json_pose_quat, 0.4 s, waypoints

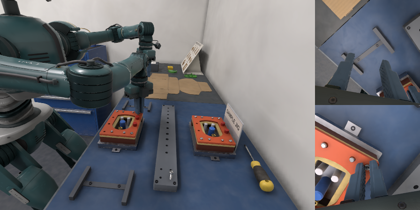R 410 73 870, 0 0 -100, 73 69 0, 9. L 407 284 976, 0 0 -100, 60 -80 0, 42. Base. Camera 519 -551 1202, -5 90 -43, 100 7 4
{"right": {"position": [0.410, 0.073, 0.870], "rotation": [0.000, -0.397, -0.918, -0.001], "gripper": 0.009}, "left": {"position": [0.407, 0.284, 0.976], "rotation": [0.001, -0.949, -0.315, 0.001], "gripper": 0.042}, "base": [0.000, 0.000, 0.000]}

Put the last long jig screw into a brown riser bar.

{"right": {"gripper": 0.024}}
